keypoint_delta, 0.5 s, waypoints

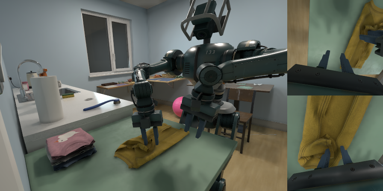R 16 303 495, 12 99 -2, 97 -12 -22, 33. L 164 246 456, -14 98 15, -68 -21 70, 34. Base. Camera 1182, -1 23 97, 100 5 0

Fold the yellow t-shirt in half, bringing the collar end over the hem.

R503467505499500502498501498 B500500500
